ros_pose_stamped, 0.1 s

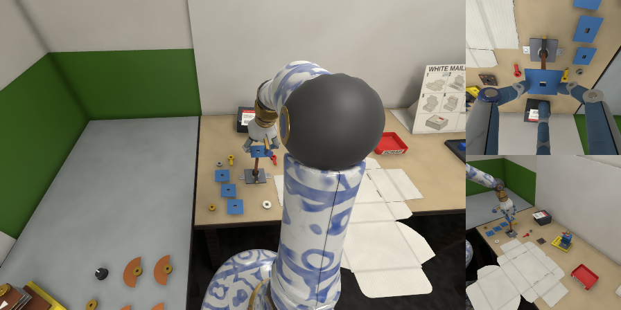R 516 -89 162, 29 -4 -96, 59 79 15, 42, tips 0 -33 146, 25 19 146, -19 11 144. Base. Head -15 47. Camera 17 131 691, 66 -17 -73, -26 -97 0
pose: {position: {x: 0.5157, y: -0.0895, z: 0.1616}, orientation: {x: 0.319, y: 0.936, z: 0.028, w: 0.145}}
gripper: {position: 0.0417}
thumb: {thumb_x: 0.0000, thumb_y: -0.0328, thumb_z: 0.1463}
index: {index_x: 0.0252, index_y: 0.0187, index_z: 0.1463}
middle: {middle_x: -0.0194, middle_y: 0.0112, middle_z: 0.1443}
base: {forward: 0.0000, left: 0.0000, turn_left: 0.000}
head: {pan: -0.258, tilt: 0.822}

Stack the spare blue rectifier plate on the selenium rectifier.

pose: {position: {x: 0.5175, y: -0.0887, z: 0.1550}, orientation: {x: 0.319, y: 0.936, z: 0.028, w: 0.145}}
gripper: {position: 0.0272}
thumb: {thumb_x: 0.0000, thumb_y: -0.0269, thumb_z: 0.1447}
index: {index_x: 0.0195, index_y: 0.0111, index_z: 0.1440}
middle: {middle_x: -0.0193, middle_y: 0.0112, middle_z: 0.1444}
